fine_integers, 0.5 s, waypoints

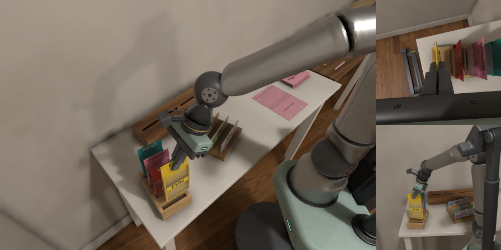R 495 43 234, 39 24 -89, 53 -85 0, 1. Base. Camera 464 369 726, -1 -69 -73, -100 2 -1
49455,4287,23364,-28250,-8102,-6792,103,0,0,0

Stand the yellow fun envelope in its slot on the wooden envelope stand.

42793,-4709,25350,-28329,-10009,-7102,0,-1,1,0
